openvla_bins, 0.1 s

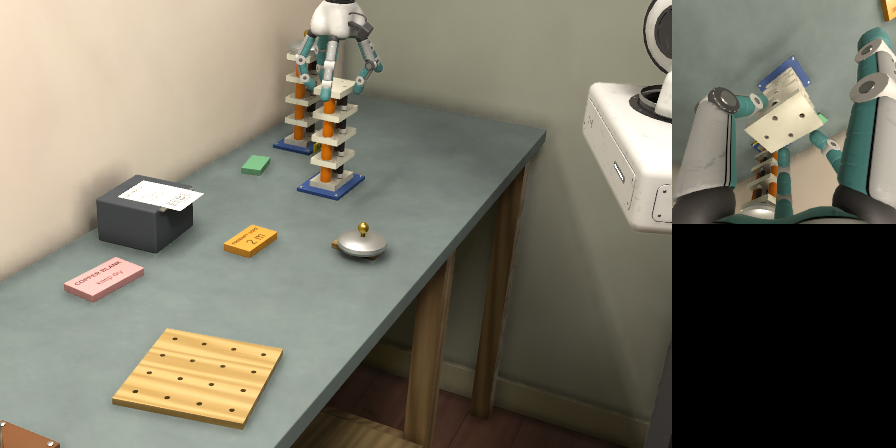R -1 -257 1645, -5 90 43, -89 -24 39, 71, tips 0 -43 147, 106 -34 135, 25 35 147, -26 35 147, -107 -35 134. Camera 673, 5 -90 -43

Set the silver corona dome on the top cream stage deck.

129 120 123 128 128 128 122 128 126 128 128 128 128 129 130 128 127 130 128 128 128 127
